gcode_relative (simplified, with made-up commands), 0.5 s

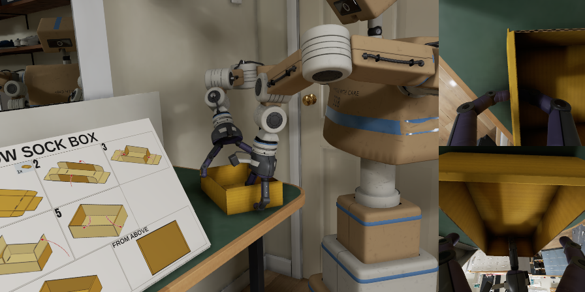R 432 -17 65, -8 57 -82, -99 -14 0, 126, tips 0 -93 133, 0 88 137. L 418 115 6, 18 -6 -98, 12 -99 8, 5, tips 0 12 131, 0 -9 130. Base. Camera 660 1043 379, -17 -96 -21, -98 18 -6

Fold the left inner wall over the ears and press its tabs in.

T1 G91 G1 X-1.4 Y7.5 Z20.6 A0.0 B0.0 C0.0 S125.6
T1 M100 (thumb) 0.0 -1.1 -0.4
T1 M100 (index) 0.0 2.7 -1.9
T2 G91 G1 X0.2 Y-0.4 Z-0.3 A0.0 B0.0 C0.0 S2.5
T2 M100 (index) 0.0 1.0 -0.5
